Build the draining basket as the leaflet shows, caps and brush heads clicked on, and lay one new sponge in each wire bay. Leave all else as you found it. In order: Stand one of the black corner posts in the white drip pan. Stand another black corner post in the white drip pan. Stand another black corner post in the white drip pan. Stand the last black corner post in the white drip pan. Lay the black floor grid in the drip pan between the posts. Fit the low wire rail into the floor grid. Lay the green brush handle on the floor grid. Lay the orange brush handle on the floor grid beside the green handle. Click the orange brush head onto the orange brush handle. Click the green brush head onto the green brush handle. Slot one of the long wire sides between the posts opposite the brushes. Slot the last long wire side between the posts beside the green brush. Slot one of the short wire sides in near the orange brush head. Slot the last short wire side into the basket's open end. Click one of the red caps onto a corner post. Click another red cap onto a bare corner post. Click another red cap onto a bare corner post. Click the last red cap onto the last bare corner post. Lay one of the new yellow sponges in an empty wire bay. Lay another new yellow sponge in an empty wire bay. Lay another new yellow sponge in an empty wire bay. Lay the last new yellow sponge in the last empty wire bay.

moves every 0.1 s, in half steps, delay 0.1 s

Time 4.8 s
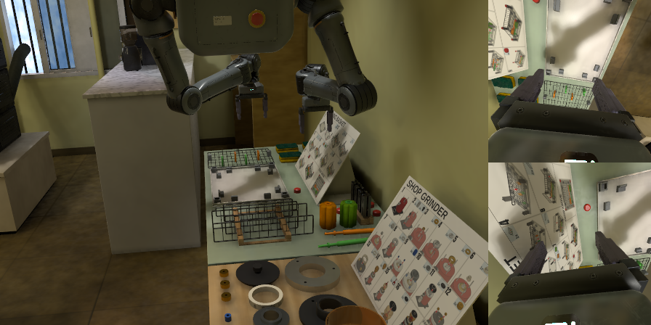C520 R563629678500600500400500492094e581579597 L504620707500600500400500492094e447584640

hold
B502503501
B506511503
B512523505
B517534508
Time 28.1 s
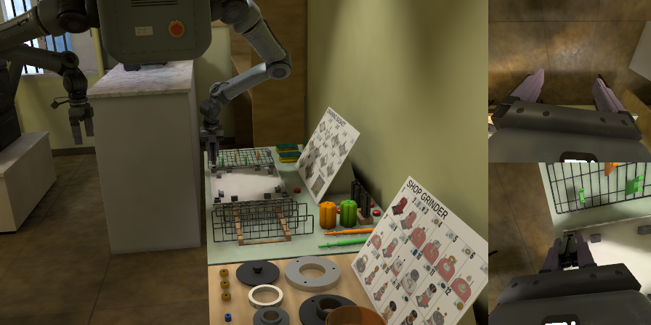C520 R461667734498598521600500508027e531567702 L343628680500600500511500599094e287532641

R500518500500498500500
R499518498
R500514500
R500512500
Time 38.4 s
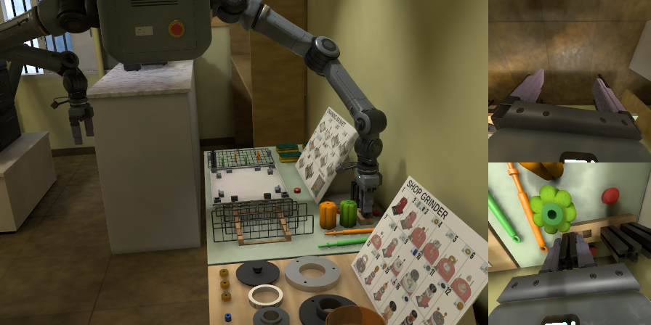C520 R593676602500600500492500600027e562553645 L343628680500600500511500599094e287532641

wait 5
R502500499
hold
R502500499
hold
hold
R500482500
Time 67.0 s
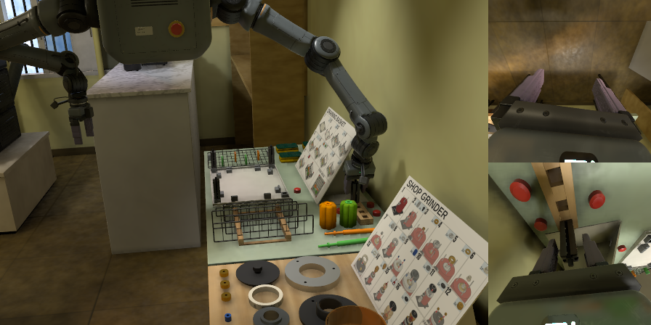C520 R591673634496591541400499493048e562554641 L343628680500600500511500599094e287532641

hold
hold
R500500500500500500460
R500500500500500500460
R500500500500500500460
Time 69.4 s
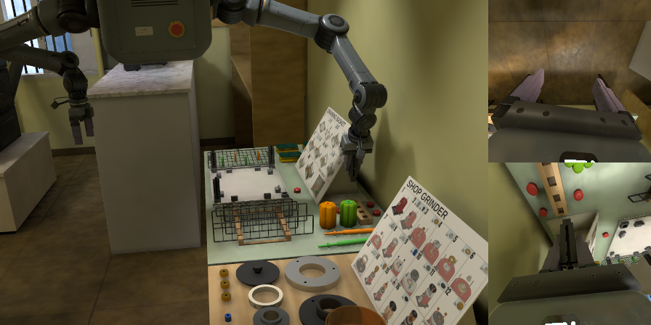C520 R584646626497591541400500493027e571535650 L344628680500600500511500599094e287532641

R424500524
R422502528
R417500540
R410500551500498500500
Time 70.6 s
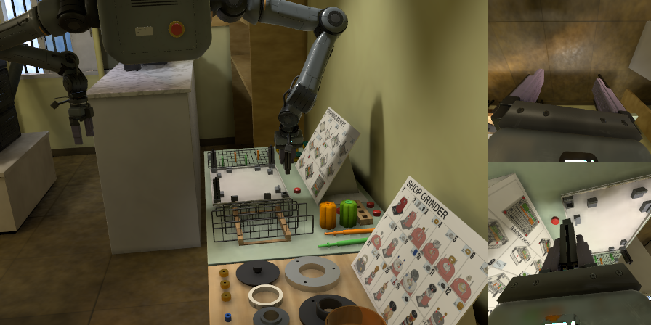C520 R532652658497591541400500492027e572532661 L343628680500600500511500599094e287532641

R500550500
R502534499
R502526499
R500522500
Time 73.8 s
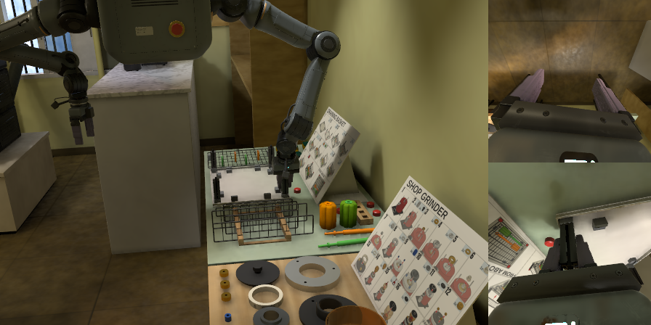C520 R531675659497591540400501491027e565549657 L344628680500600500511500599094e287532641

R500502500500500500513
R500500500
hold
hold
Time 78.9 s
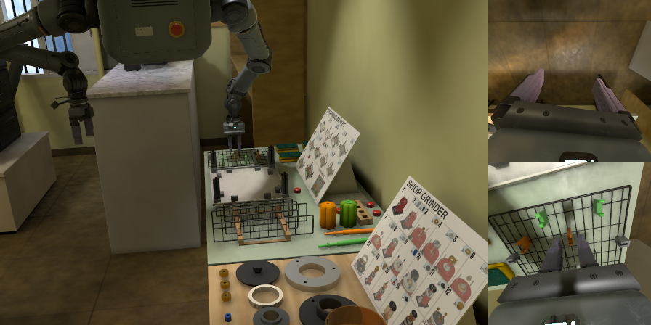C520 R483675769500600499400500492030e513564716 L343628680500600500511500599094e287532641

R500536500
R498528501
R500522500
R500512500
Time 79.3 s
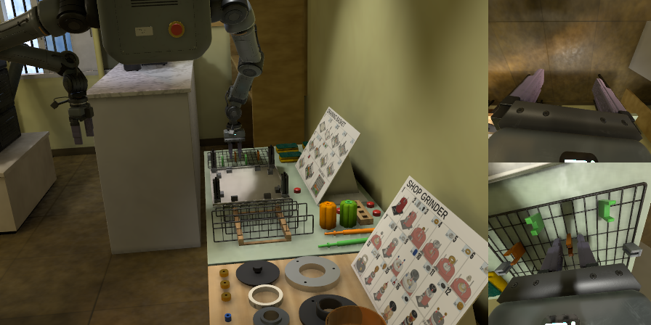C520 R484684769500600499400500492030e504567716 L343628680500600500511500599094e287532641

hold
hold
R501498502502500499470
hold
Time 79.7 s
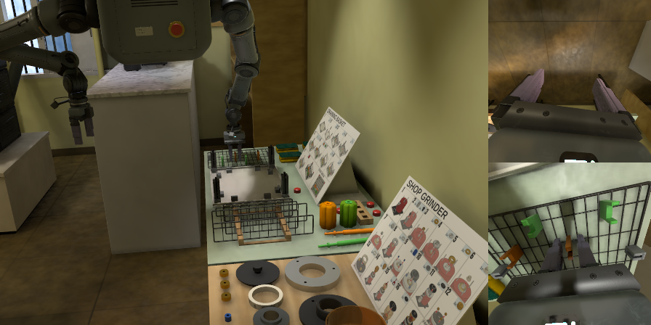C520 R484685769500600499400500492030e502567716 L343628680500600500511500599094e287532641

hold
hold
hold
hold
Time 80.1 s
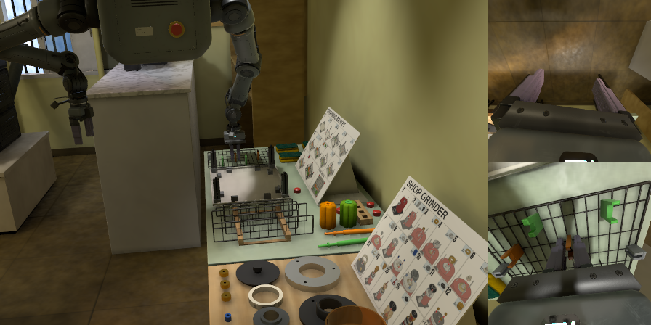C520 R484685769500600500400500492012e503567716 L343628680500600500511500599094e287532641

hold
hold
R500482500
R500462500
R504440502e561476502
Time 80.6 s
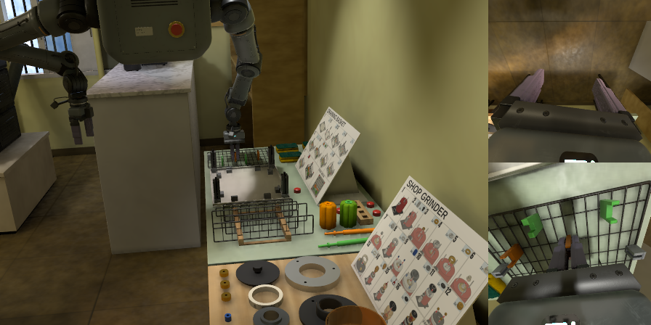C520 R483684768500600500400500492012e505567716 L343628680500600500511500599094e287532641

R501422502e565468503
R498406501
R500398497498494501500
R501404489498476501500
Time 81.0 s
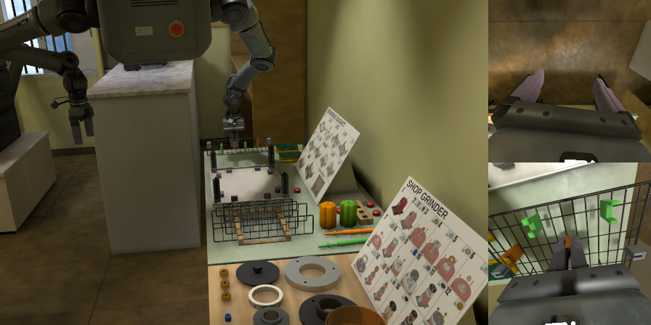C520 R483667769501600500400501492012e519561716 L343628680500600500511500599094e287532641

R501418479498458501500
R500452472500444500500
R500482469500438500500
R500496466499436498500
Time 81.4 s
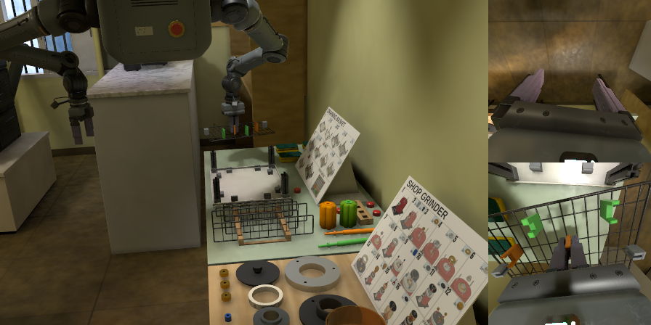C520 R484650764500600500407500464012e530554715 L344628680500600500511500599094e287532641

R502500467500436500500
R500500469498436501500e519486498
R502500467498436501500e517484499
R500498469500436500500
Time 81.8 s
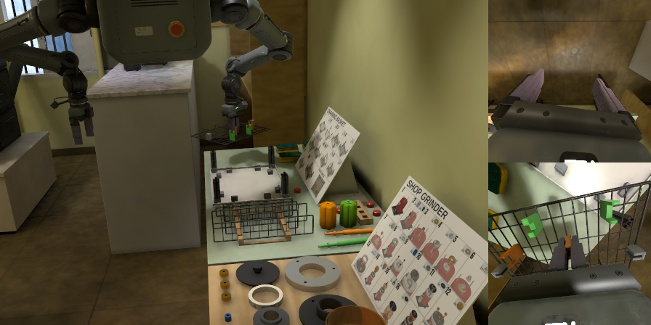C520 R484650757500600499436499423012e534551713 L343628680500600500511500599094e287532641

R500498466500436500500
R500500466500438500500
R502500467500438500500
R502498467500436500500
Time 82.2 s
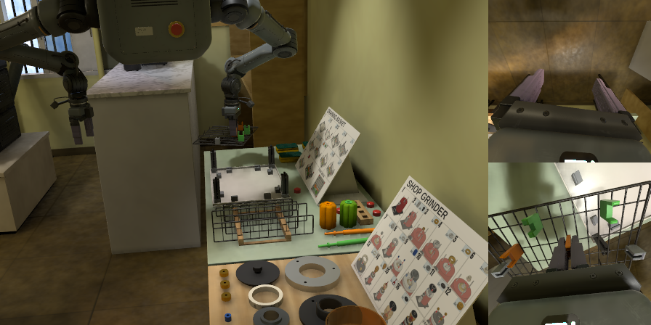C520 R484650749501600499481499402012e538549712 L343628680500600500511500599094e287532641

R500498469500436500500
R500500469500436500500
R502500467498436501500
R502498467500436503500
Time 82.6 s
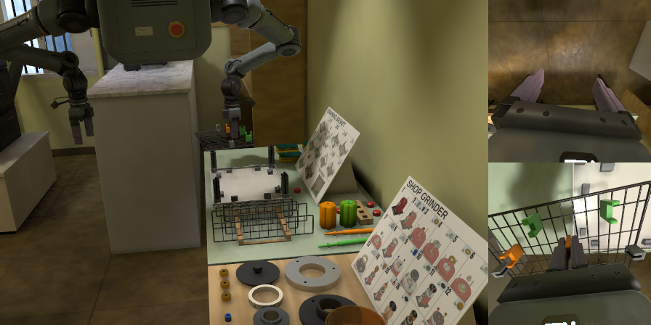C520 R484650742501600499531499405012e541547711 L343628680500600500511500599094e287532641

R502498467501436502500e513486497
R500500466500436500500
R500498469500436500500
R502498467500436500500
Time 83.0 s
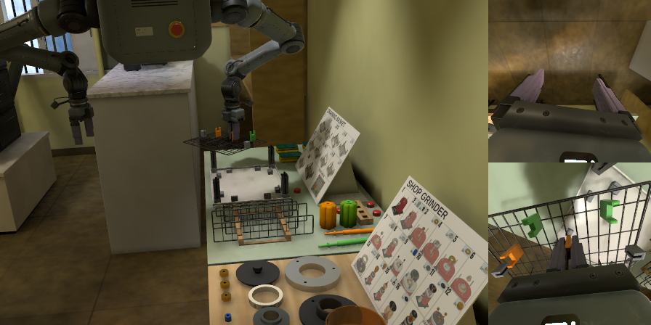C520 R485650735501600500573499432012e544545710 L343628680500600500511500599094e287533641

R501500470500442500500
R500500482498464501500
hold
hold
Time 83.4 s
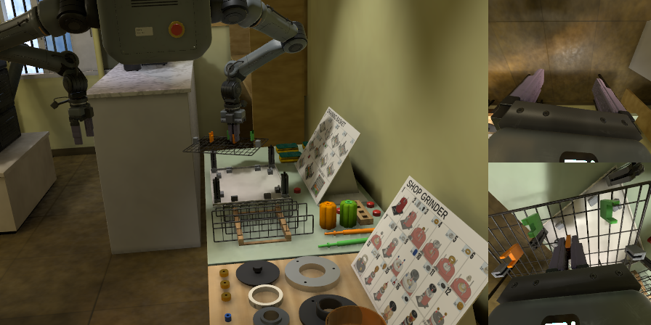C520 R485650729501600500594499466012e545544709 L343628680500600500511500599094e287533641

hold
R500500484500472500500
R500500472500444500500
R500498466501436502500
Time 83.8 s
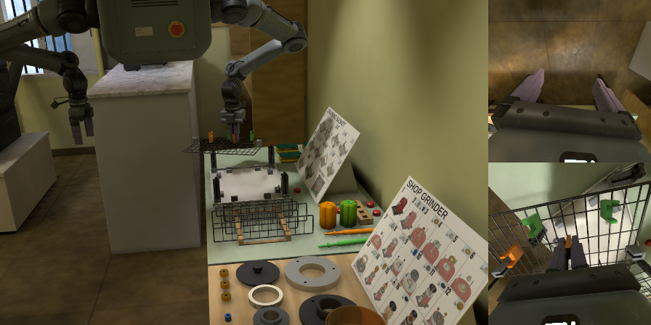C520 R485650727501600500597499475012e546544708 L343628680500600500511500599094e287533641

R502498467501436502500
R502498467500436500500e503490500
R499498467500436500500
R500500469498436501500
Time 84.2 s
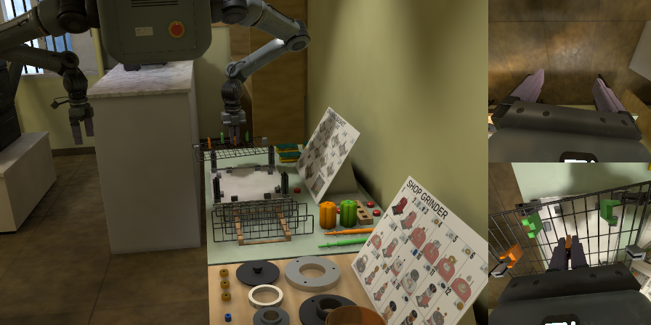C520 R485650720501600501597499525012e548542708 L343628680500600500511500599094e287532641

R503500466498436501500
R502498467500436500500
R499498467500436500500
R499498467498436501500
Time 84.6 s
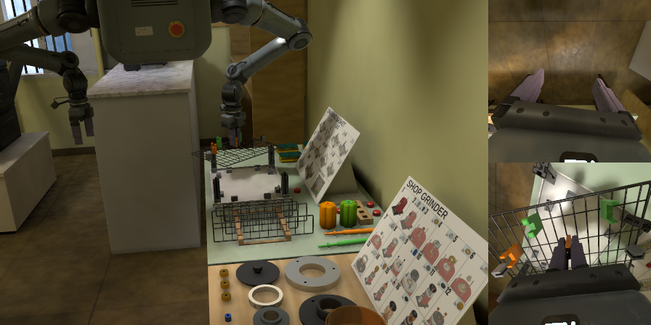C520 R485650713500600501573499569012e549541706 L344628680500600500511500599094e287532641

R502500467500436500500
R502500467500436500500e500494503
R500500466499438498500
R500498472498444501500
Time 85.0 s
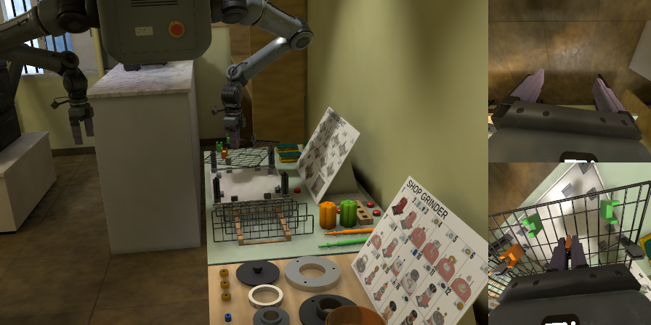C520 R485650705500600501530499595012e550540706 L343628680500600500511500599094e287532641

R501502476498454501500
R502510483500468500500
R500518490500482500500
R500522497
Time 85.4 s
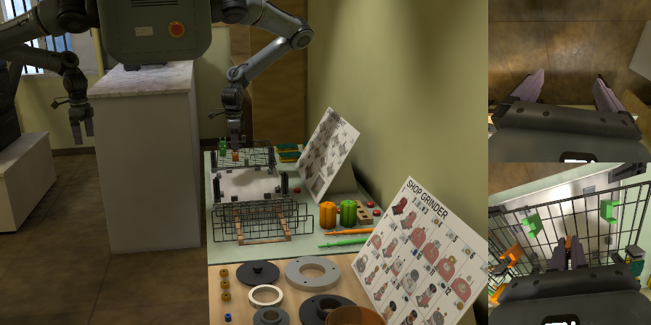C520 R485651700499600501495499600012e550540706 L344628680500600500511500599094e287532641

R502522499499498498500
R502512499
R500502500500500500500
hold
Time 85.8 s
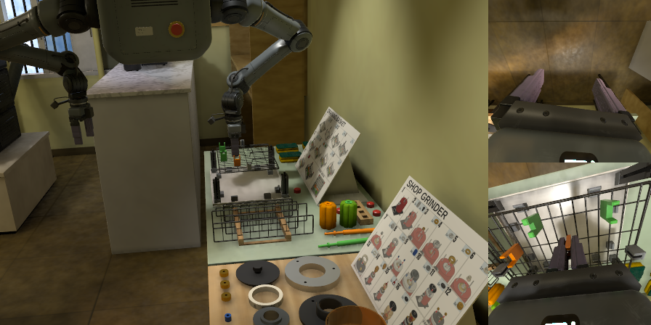C520 R485655699500600500492500600012e549543706 L343628680500600500511500599094e287532641

hold
hold
hold
hold
R499508498
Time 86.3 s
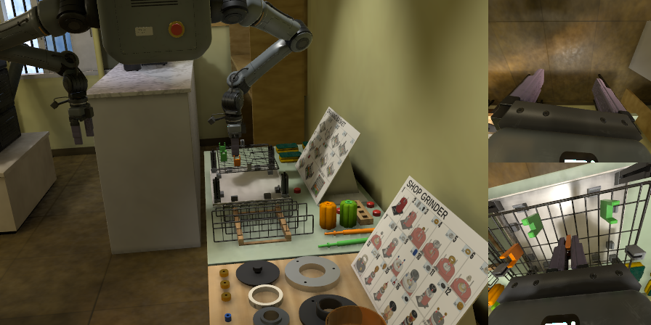C520 R485655699500600500492500600012e549542706 L343628680500600500511500599094e287532641

R499516498499498498500
R499518498
R500516500
R502516499
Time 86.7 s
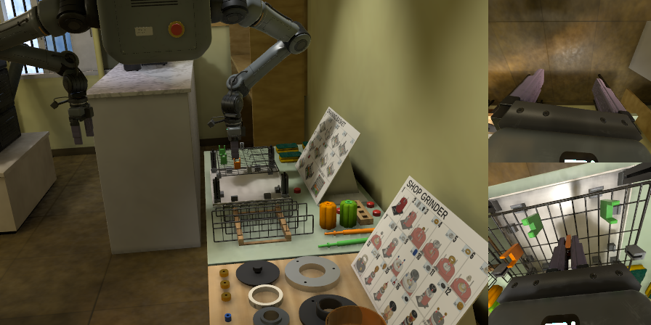C520 R485659699500600500491500600012e547544706 L343628680500600500511500599094e287532641

R502518499
R500526500
R500534500
R500538500
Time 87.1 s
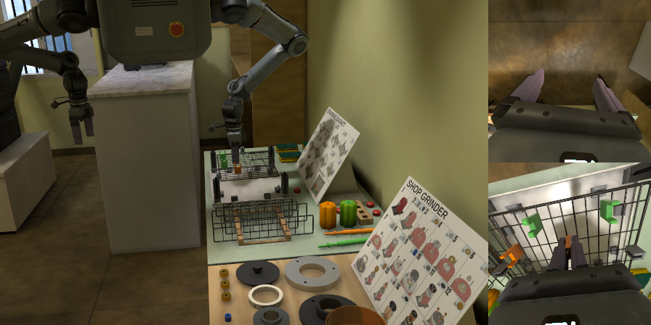C520 R485664699500600500491500600012e546547706 L343628680500600500511500599094e287532641

R500538500
R502540499
R500538500
R500530500
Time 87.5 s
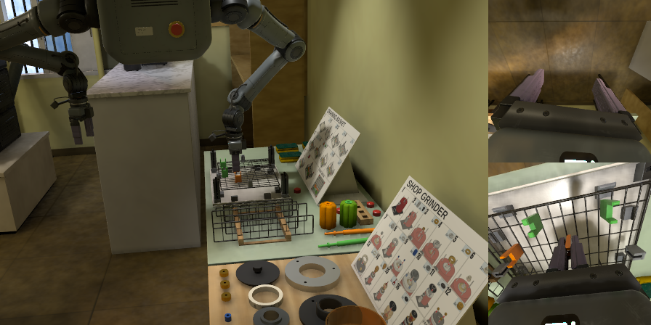C520 R485673699500600500491500600012e543551706 L343628680500600500511500599094e287532641

R500522500
R500516500
R500514500
R500512500
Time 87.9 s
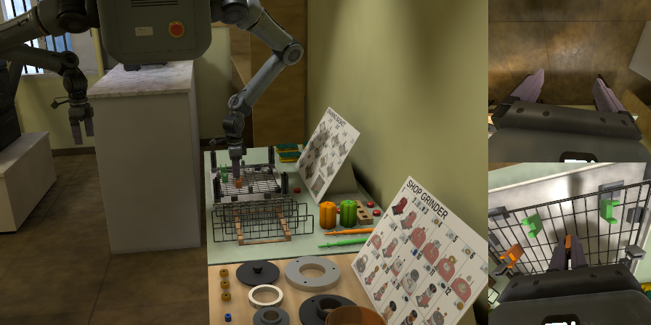C520 R485678699500600500491500600012e540554706 L343628680500600500511500599094e287532641

R500510500
hold
R500502500500500500500
hold
hold
R500498500
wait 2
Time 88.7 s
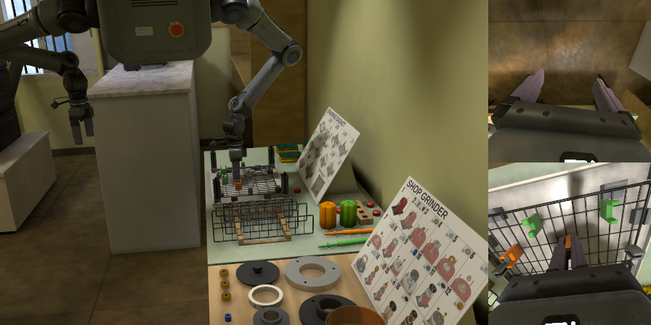C520 R485680699500600500491500600012e539555706 L343628680500600500511500599094e287532641

hold
R500500500500500500514
hold
hold
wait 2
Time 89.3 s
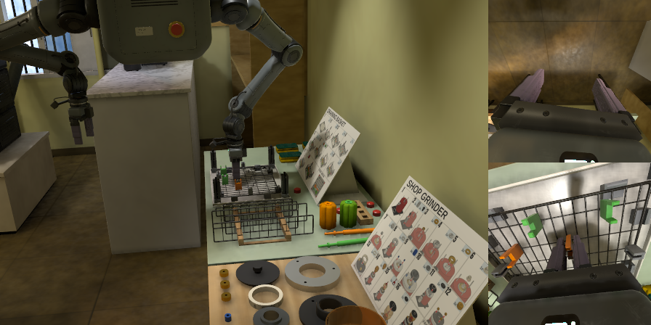C520 R485680699500600500491500600024e539555706 L343628680500600500511500599094e287532641

hold
R500494500
R500476500
R501460502
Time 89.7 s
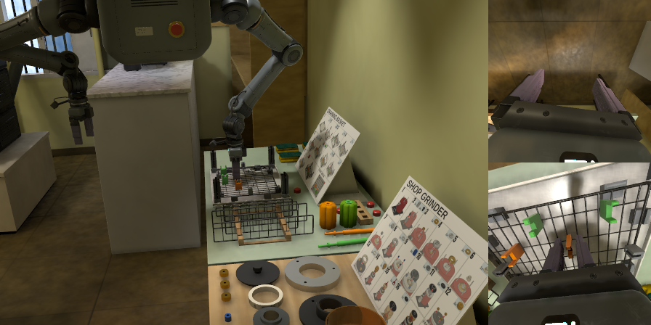C520 R485679699500600500491500600026e540555706 L343628680500600500511500599094e287532641

R501452502
R503454497500504500494
R504466492500514500500
R504480483500530500500
